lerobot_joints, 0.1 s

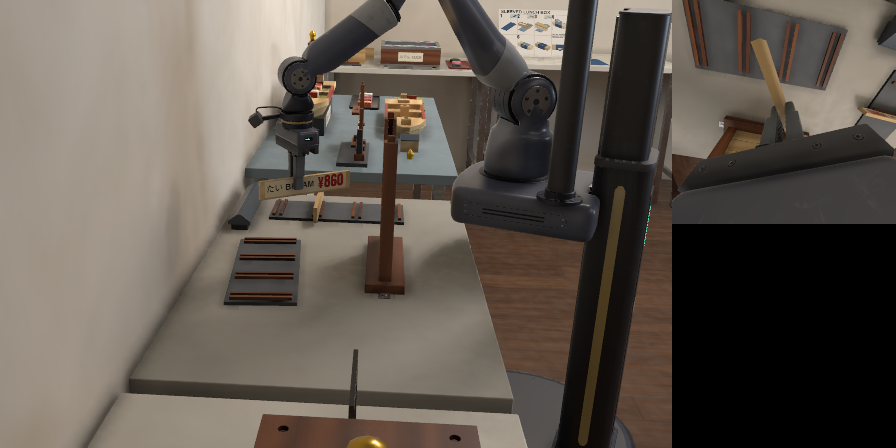R joints -38 46 79 -1 54 -15, 457 304 180, 1 -1 -100, 80 -60 1, 8. Torso joints 517. Base. Camera -253 1674 635, 39 -86 -33, -91 -42 2
{"j1.pos": -37.7, "j2.pos": 46.3, "j3.pos": 79.3, "j4.pos": -0.7, "j5.pos": 54.3, "j6.pos": -14.8, "grip.pos": 7, "t1.pos": 516.5, "forward.pos": 0.0, "left.pos": 0.0, "turn_left.pos": 0.0}

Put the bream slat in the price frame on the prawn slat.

{"j1.pos": -38.4, "j2.pos": 41.2, "j3.pos": 82.5, "j4.pos": -1.0, "j5.pos": 56.7, "j6.pos": -23.4, "grip.pos": 0, "t1.pos": 516.5, "forward.pos": -0.1, "left.pos": -0.1, "turn_left.pos": 0.0}
